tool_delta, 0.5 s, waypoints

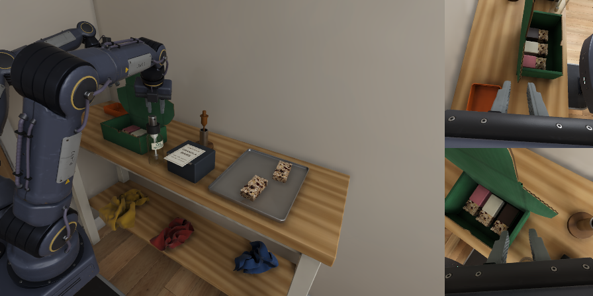R -219 296 779, -11 89 44, 99 7 12, 32. L -451 270 990, 48 82 -31, -49 -4 -87, 26. Base. Camera 460, 3 49 87, 100 -6 0

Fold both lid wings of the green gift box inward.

R508561466538508433496 L500500500500500500500 B500500500
